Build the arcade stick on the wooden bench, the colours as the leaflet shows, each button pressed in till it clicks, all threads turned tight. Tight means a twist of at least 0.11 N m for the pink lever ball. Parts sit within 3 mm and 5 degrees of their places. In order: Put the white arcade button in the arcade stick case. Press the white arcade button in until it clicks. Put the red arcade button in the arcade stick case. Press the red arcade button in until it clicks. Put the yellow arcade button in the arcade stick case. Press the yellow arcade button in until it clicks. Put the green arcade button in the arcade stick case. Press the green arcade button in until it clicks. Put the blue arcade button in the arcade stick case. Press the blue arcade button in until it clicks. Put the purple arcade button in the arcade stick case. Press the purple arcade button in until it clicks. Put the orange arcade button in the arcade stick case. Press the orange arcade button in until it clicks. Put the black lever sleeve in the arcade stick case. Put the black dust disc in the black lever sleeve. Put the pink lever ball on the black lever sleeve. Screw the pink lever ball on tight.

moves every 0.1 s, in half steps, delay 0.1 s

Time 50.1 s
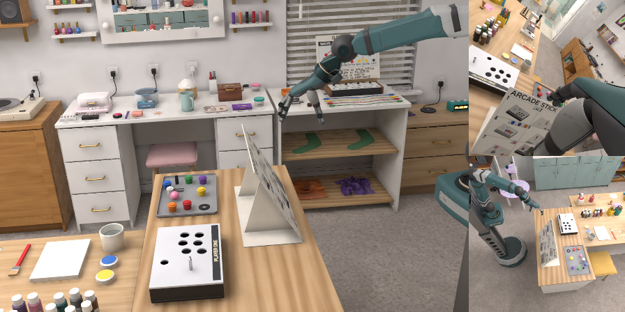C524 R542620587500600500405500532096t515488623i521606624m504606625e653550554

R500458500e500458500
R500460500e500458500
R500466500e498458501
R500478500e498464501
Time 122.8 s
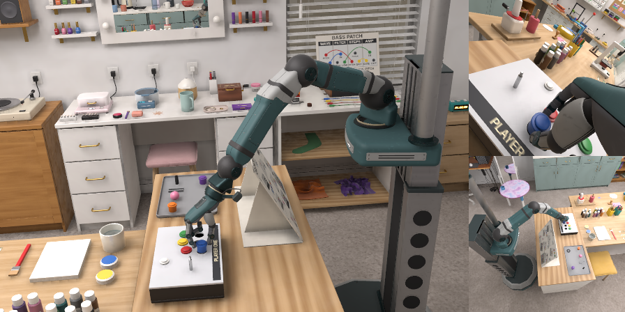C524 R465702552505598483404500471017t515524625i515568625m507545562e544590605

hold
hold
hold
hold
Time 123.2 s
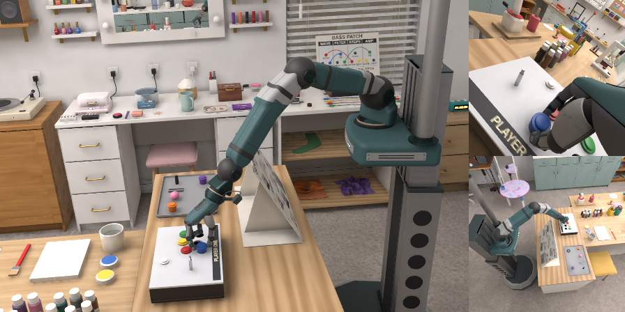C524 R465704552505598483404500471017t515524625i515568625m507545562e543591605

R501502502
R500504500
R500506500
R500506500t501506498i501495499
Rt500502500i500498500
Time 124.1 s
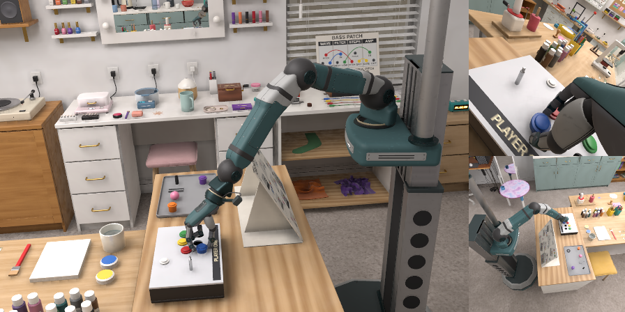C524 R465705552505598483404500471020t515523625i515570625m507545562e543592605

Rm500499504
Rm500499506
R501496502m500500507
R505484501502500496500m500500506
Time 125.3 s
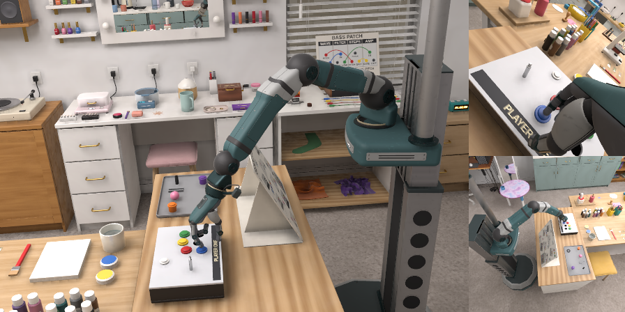C524 R470701554520598491405517472024t515519625i515573625m506543574e545589605

R503522501
Ri500503501
R504520500i500504501
Ri500505501
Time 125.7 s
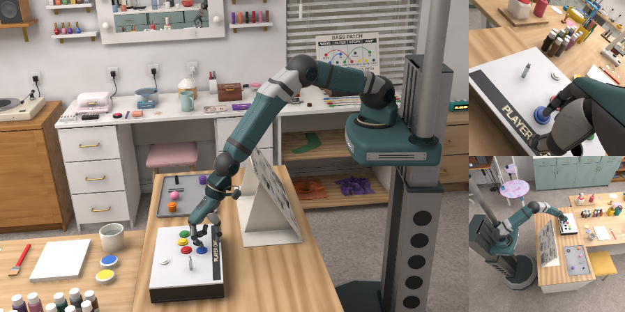C524 R470702554518598490405515472022t515519625i515570625m506543574e544590605

Ri500506502
R505514501t500498500i500510502
R506488510i500511502
R504464526502502496500i499512501
R496452556502506499500i499506500
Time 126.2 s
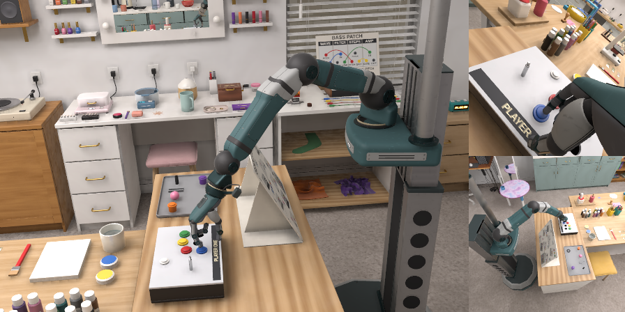C524 R470701555519598491405516472026t515518625i516576626m506543574e545589605

R495460585503510501500i499498499
R492480603503510501500i500495499
R490500608503512501500
R489508611503512501500
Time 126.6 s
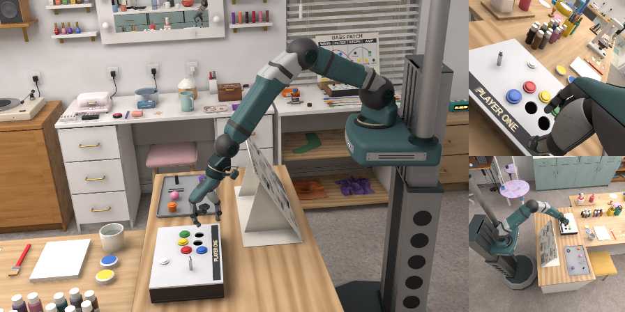C524 R469694573518598491403516479028t515517625i515578625m506543574e546579613

R490510613504512502500
R490510613504512502500
R490510613504512500500
R489510611504514500500
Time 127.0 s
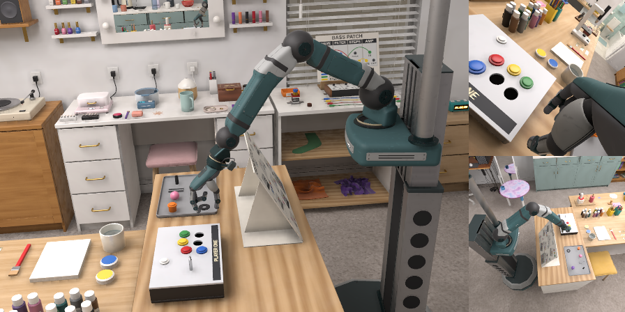C524 R467696593516598491402515487028t515517625i515577625m506543574e544575623

R489510611503514501500
R490510613504514502500
R489510614504514502500
R490510613504514500500
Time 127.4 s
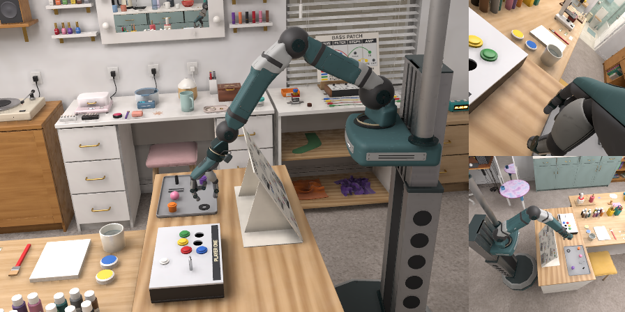C524 R465698619514599492401514499028t515517625i515577625m506543574e542574634

R490510613504514500500
R490510613504514502500
R490510613504514502500
R490510613504514500500
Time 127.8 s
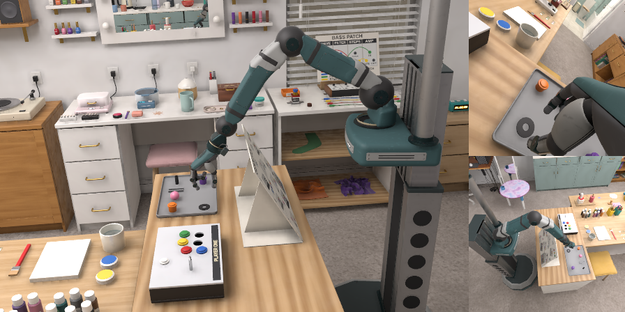C524 R463700642513599493401513510028t515517625i515577625m506543574e541575645

R490510613504514500500
R491510615504514500500
R492510612504512500500
R492510612505512501500
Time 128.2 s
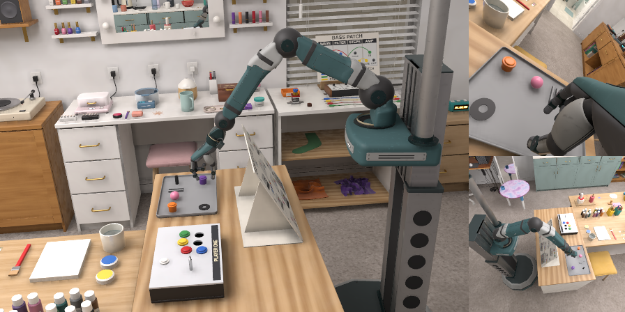C524 R461702663513599494403513519028t515517625i515577625m506543574e540579656

R492508607504512502500
R494508592503510501500
R495506570503508501500
R499504540
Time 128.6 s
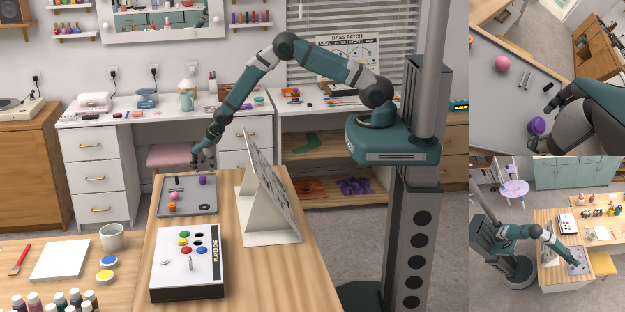C524 R459704686512599496405512528028t515517625i515577625m506543574e539583666

hold
hold
hold
R493524500
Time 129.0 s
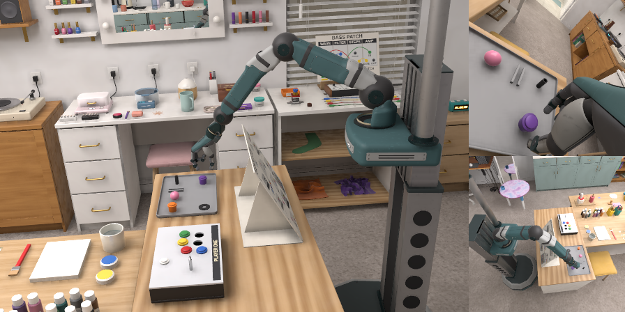C524 R459704689511599497405512529028t515517625i515577625m506543574e539584668

R487546498
R487554498
R490544499500498500500
R495526499
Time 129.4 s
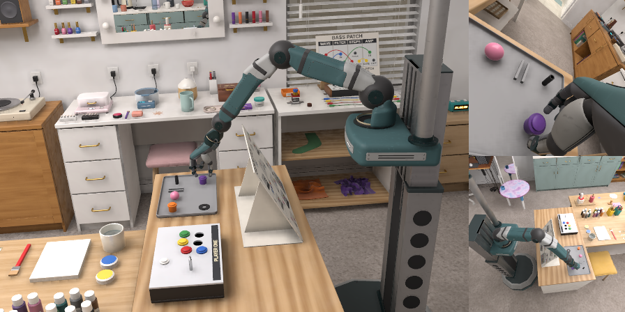C524 R457713689512599496405512529028t515517625i515577625m506543574e536591668

hold
hold
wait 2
Rt500506500i500494500
Rt500512500i500488500
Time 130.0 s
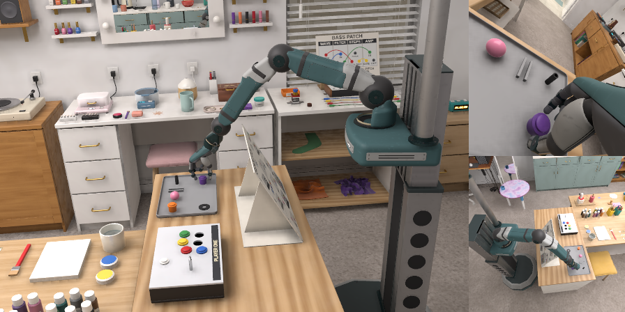C524 R456715689512599497405512529028t515518625i515577625m506543574e535594668

Rt500508500i500491500
Rt500505499i500496499m500500499
Rt501507498i501493498m500500497
Ri501494498
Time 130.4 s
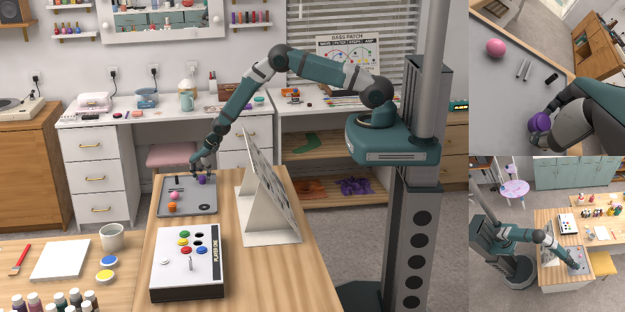C524 R456715689512599497405512529017t515525625i515569625m506543574e535594668

Rt501508498i501493499m500500497
Rm500500497
R500498500t500507499m500500497
R500488500m500500497
